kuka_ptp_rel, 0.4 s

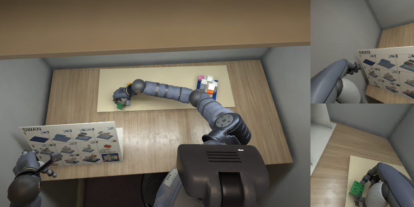R joints 35 27 -42 86 47 -58 15, 588 -98 38, -10 23 -97, 92 40 0, 15, tips 15 25 124, 15 66 125, 7 45 63, -10 42 57, -22 41 51. L joints 61 64 -35 119 66 -94 41, 503 313 340, 0 0 -100, -100 0 0, 96, tips 15 12 123, 21 -106 124, 4 -106 125, -13 -107 122, -28 -104 102. Torso joints 734. Camera 167 85 1098, 24 -29 -93, -74 -68 2

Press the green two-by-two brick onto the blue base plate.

R: PTP_REL {A1 1.41, A2 8.51, A3 2.34, A4 6.37, A5 16.36, A6 -5.73, A7 -14.95}
R: GRIP(0.4)
L: PTP_REL {A1 0.07, A2 -0.07, A3 -0.02, A4 0.05, A5 -0.02, A6 -0.10, A7 0.06}
